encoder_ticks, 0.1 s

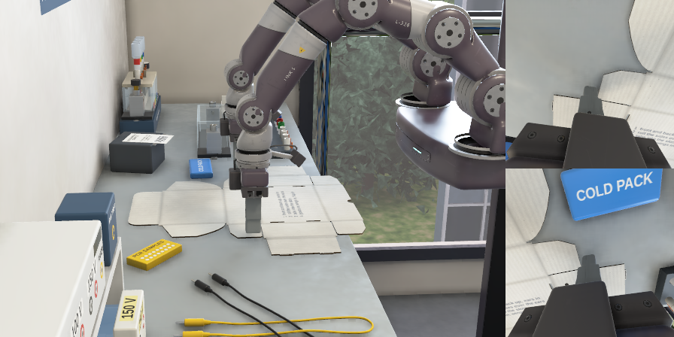R joints 0 42 16 86 -6 36 5, 508 -200 34, 0 -6 -100, 0 -100 6, 0. L joints -1 40 20 84 -5 35 5, 507 191 33, 1 5 -100, -1 -100 -5, 0. Torso joints 662. Base. Camera 613 1461 575, -8 -95 -32, -100 8 0
2045,2527,2232,3024,1984,2459,2103,0,2035,2502,2276,3007,1994,2451,2100,0,662,0,0,2048

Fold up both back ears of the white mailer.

2045,2537,2236,3020,1983,2451,2105,0,2035,2515,2279,2999,1994,2443,2101,0,662,0,0,2048
